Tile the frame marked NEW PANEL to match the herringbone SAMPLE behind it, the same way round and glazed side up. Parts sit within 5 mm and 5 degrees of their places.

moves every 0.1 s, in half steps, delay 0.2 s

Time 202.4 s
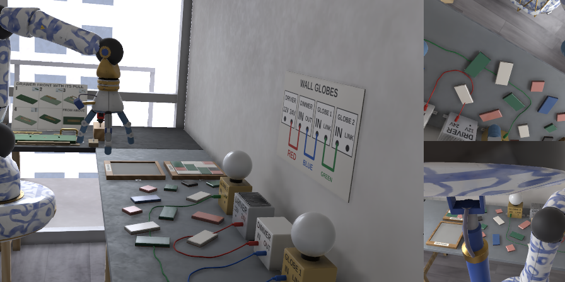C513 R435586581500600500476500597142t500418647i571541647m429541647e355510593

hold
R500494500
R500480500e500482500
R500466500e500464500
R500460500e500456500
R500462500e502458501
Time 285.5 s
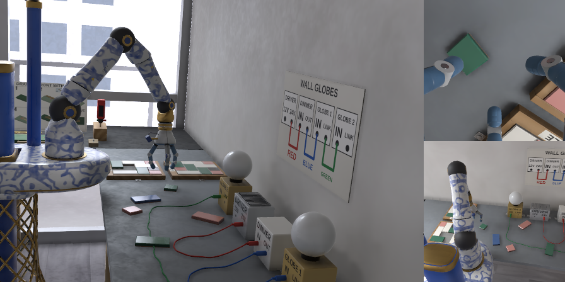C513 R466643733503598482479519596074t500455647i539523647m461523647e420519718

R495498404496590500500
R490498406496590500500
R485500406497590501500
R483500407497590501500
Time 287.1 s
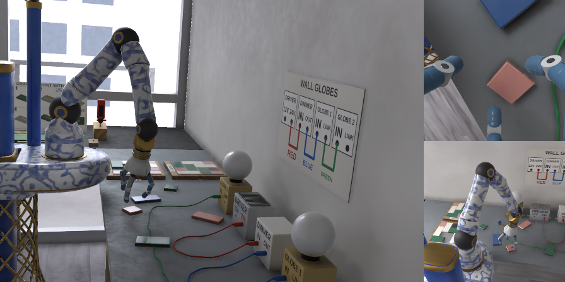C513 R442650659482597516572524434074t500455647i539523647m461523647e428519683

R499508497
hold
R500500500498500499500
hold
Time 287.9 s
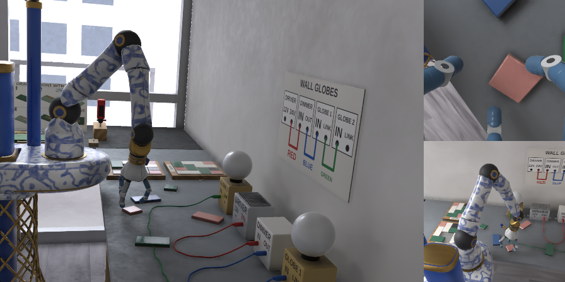C513 R441653657483597517567524430074t500455647i539523647m461523647e431521679

R504514500
R502508501
hold
hold
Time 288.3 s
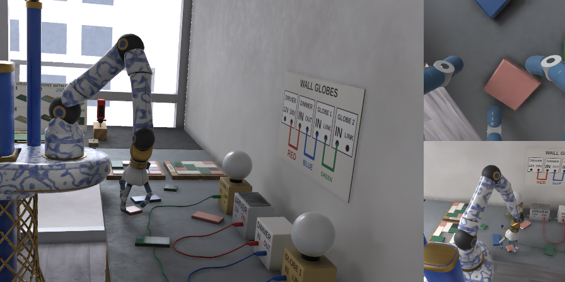C513 R442657657483597518567525430074t500455647i539523647m461523647e434524678

hold
Ri490494501m510494501
Ri494496503m507496503
Ri493496502m507496502
Ri491495501m509495501
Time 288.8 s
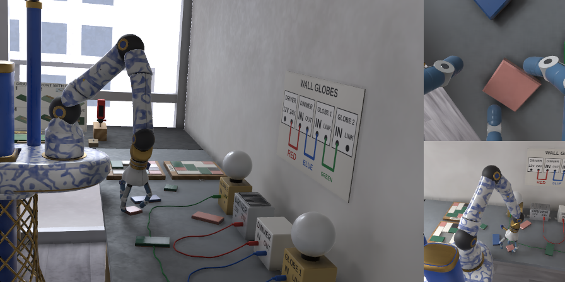C513 R442657657483597518567525430067t500455647i535520647m465520648e434524678

Ri490494500m511494499
Ri489494499m511494499
Ri488494498m512494498
R500500500i487495497m513495497
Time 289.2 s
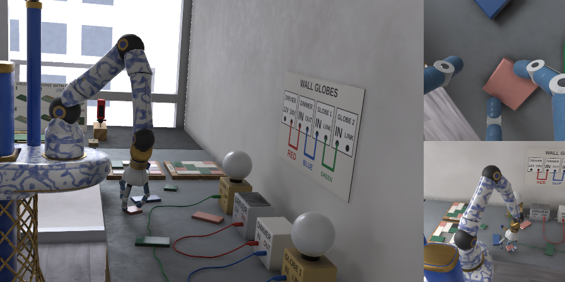C513 R442657657483597518567524430056t500455647i528514650m472514650e434524678

Ri487497497
Rm512498497
hold
Ri488499497
R500498500
R501488503501498498500
R501474507501494498500
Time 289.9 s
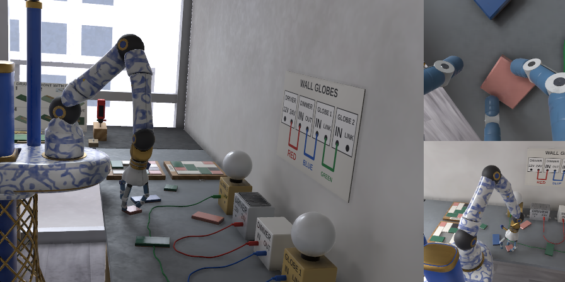C513 R442657657483597518567525430054t500455647i528512650m473512650e434524678

R504458524500484500500
R510448545499474502500
R514448571499458502500
R516458592500442500500
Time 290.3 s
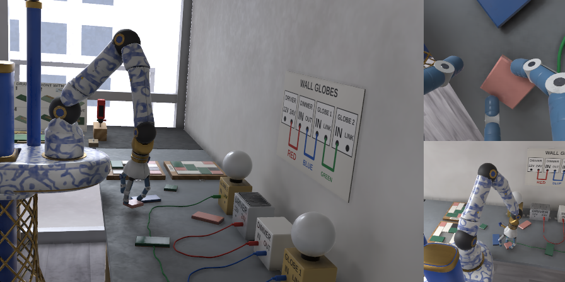C513 R443649662482597516575524438054t500455647i528512650m473512650e428518684

R512476608500430500500
R509490620500422500500
R503498623499416502500
R494500624500416500500
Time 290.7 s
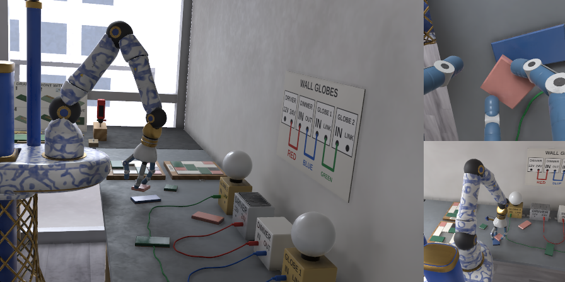C513 R446643685477597504595524482054t500455647i528513650m473512650e420513697

R485500619502416501500
R477498616502416501500
R469500614500416500500
R461500612500416500500e463502558
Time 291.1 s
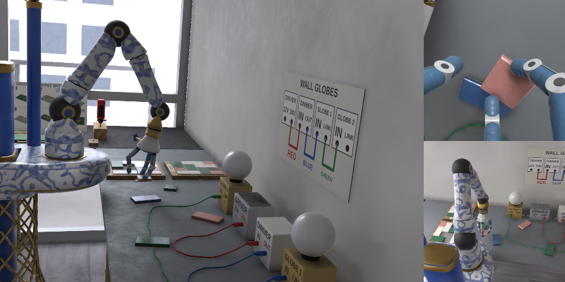C513 R444643710478597488587525543054t500455647i528513650m473512650e415513710

R451500610500416500500
R442500607502416501500
R433502606502418501500
R428506603500420500500
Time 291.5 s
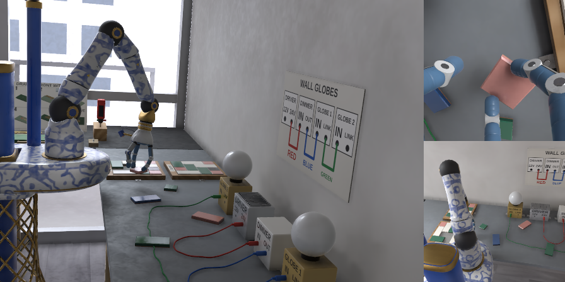C513 R436643732488597478550525583054t500455647i528513650m473512650e409513720

R429512592500426500500
R432514576502436501500
R446514556502452501500
R458516540502466501500
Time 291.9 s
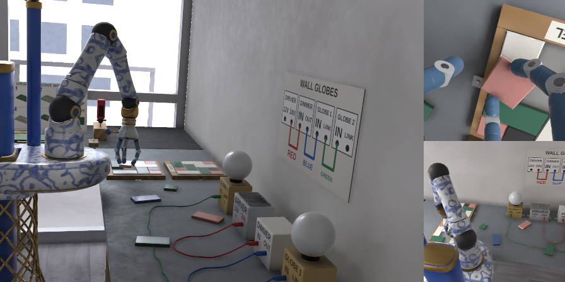C513 R420645755504597475491525596054t500455647i528513650m473512650e399516732

R477514524502480501500
R491508509
R497502501
R500500500500500500500
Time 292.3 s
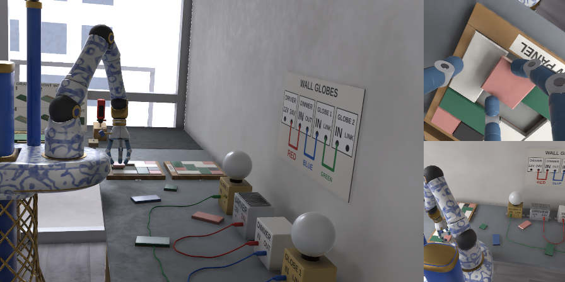C513 R415648761508597476475525593054t500455647i528513650m473512650e396518736

hold
hold
R500506504498500499500
R499512511495502497500
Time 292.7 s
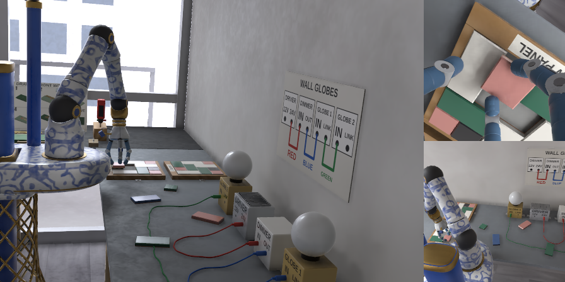C513 R415648761508597476474525593054t500455647i528513650m473512650e396518736

R498518508
R498518504
R498516499
R498512499
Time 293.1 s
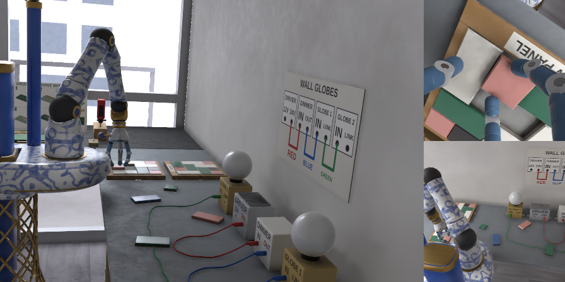C513 R414652763509596473476528593054t500455647i528513650m473512650e396521740

R498506499
R498502499
hold
hold
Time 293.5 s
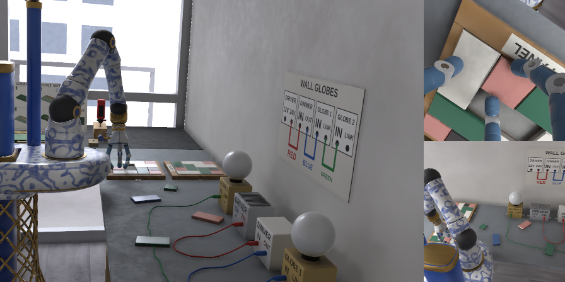C513 R414654763509596474476528593054t500455647i528513650m473512650e397522741

Ri491499498m509499498
Ri497500499m503500499
Rt500499500i501500500m499500500
Rt500498500i501501500m499501500
Rt500497500i502501500m498501500
Rt500495500i505504499m495504499
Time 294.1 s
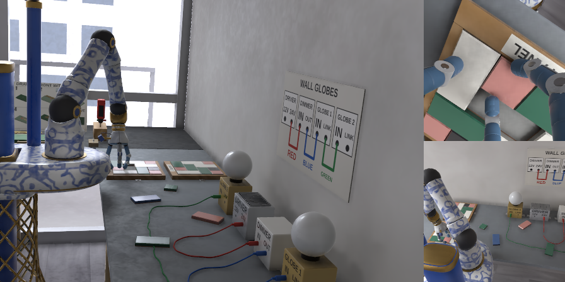C513 R414654763509596474476528593055t500455647i528513650m472513650e397522742

Rt500490500i510508497m490508497
Rt500492500i511509497m489509497
Rt500496500i508506498
R501498498t500501500i503503499m497503499
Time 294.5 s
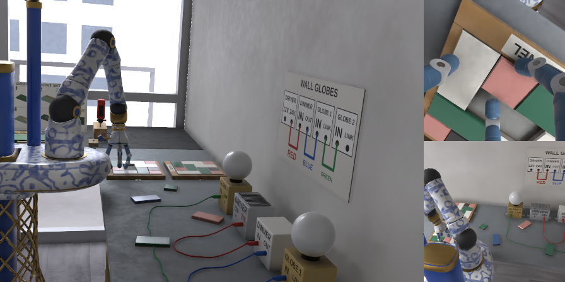C513 R414654763509596474476528593067t500449647i532516649m468516649e397522741

R504490497t500503500
R507480495500502500500t500505500
R520470481500508500500t500505500
R535462464500512500500t500505500
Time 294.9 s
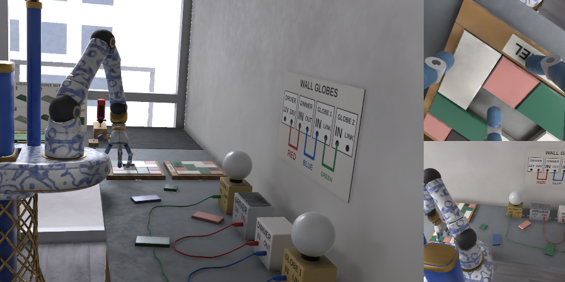C513 R414653762509596474476528593080t500446647i539522647m461522647e397522741

R554462444502518501500t500504500
R569468427502526501500t500504500
R584482409502532501500t500503500
R591494395502536501500
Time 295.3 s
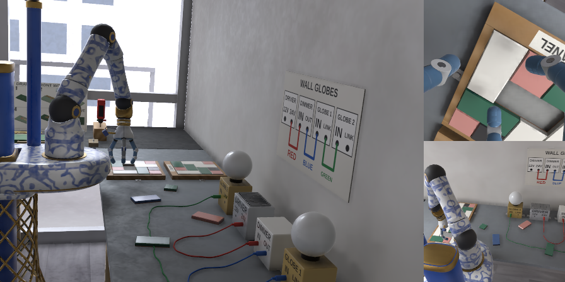C513 R423645753505596474486526595076t500453647i539522647m461522647e401515729

R588498387503538499500
R583498384503538499500
R574498383503538499500e537500456
R570500383503538499500
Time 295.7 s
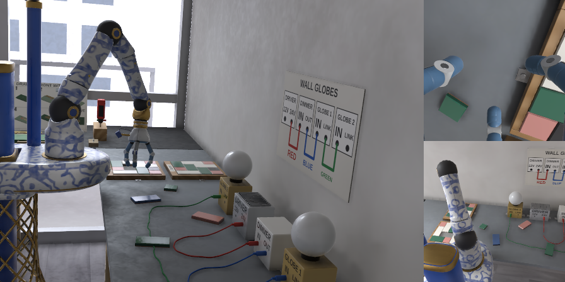C513 R442643729498597476513524596074t500455647i539522647m461522647e410513717

R565500380502538496500
R559500378502538496500
R553500377502538496500
R547498376502538496500
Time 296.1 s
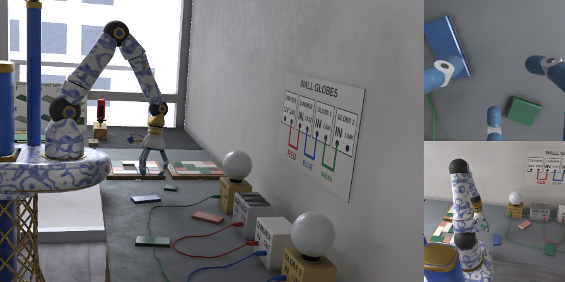C513 R456643703492598480540521589074t500455647i539522647m461522647e418514706

R541500373504538497500
R536500371504538497500
R530500370502538496500
R523498369502538496500
